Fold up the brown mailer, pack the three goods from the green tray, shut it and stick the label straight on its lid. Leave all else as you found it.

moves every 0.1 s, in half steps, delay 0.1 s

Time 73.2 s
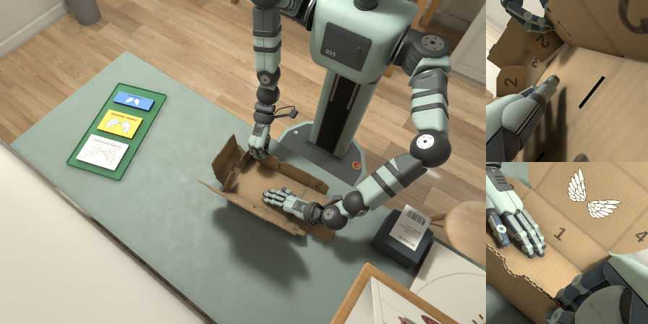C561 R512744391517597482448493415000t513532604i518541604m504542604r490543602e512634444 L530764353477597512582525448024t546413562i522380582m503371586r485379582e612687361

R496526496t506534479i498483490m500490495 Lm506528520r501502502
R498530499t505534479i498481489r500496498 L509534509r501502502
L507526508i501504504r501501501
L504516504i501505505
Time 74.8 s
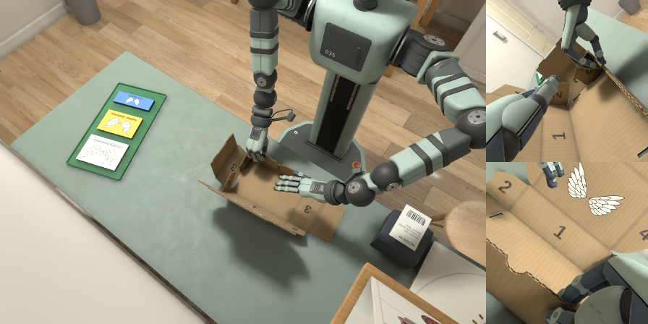C561 R510744389519597483447496415000t514532604i517541604m507542604r489542602e511635444 L542732353481598509592521468022t547413563i523379581m505378592r485379582e634665362

L587472505509444504500
L579474508509448504500
L548484506505468503500
Li500500501
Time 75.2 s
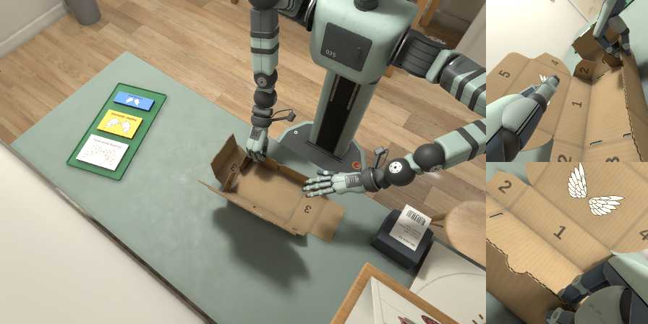C561 R510744389519597483447496415000t514532604i517541604m507542604r489542602e511635444 L560726353474596505596526509025t546413562i523379581m504371586r485379582e661668370

L498500499
L496502498
L498500499500500500500
hold
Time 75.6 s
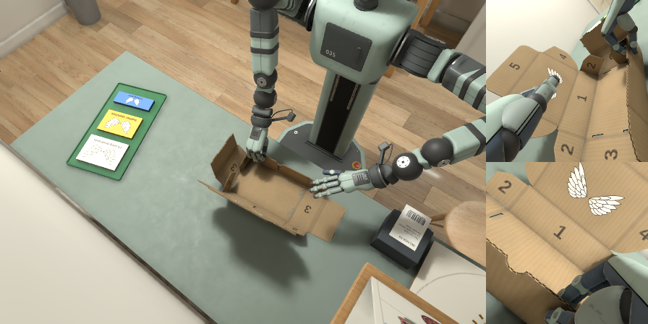C561 R510744389519597483447496415000t514532604i517541604m507542604r489542602e511635444 L562725353473596505596526513025t546413562i523379581m504371585r485379582e663669372

Li500499499
Lt511507502i499501500m500501501
Lt525531514i497504504m500503502r501501501
Lt519560528i496507506m500511505r502502502
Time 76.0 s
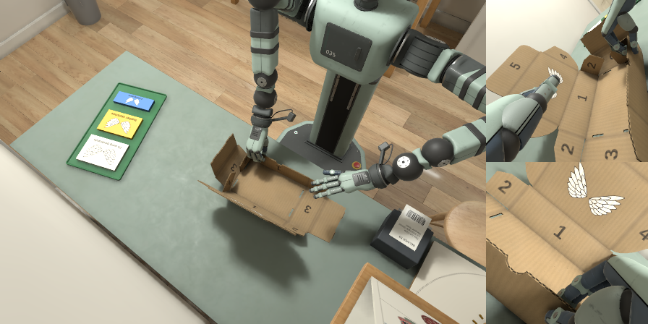C561 R510744389519597483447496415000t514532604i517541604m507542604r489542602e511635444 L562725353473596505596526514026t548414563i523379581m504371586r485379582e664669372

Lt491583532i496508506m500515504r504507504
Lt452587518i498507505m499510502r504509504
Lt449562502
Lt462535491m500503500
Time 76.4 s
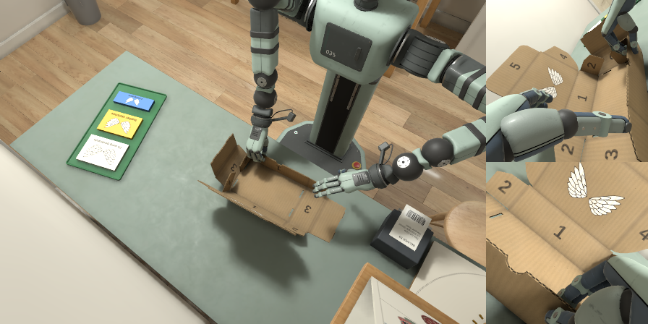C561 R510744389519597483447496415000t514532604i517541604m507542604r489542602e511635444 L562725353473596505596526514081t552495599i518388589m504386591r489386587e663669372

Lt482516491r500501500
Lt493507494
L495502502500498500500t497501498i500503502m500504502r500502502
L474512516502482505500t499496503i500506505m500507505r500505505
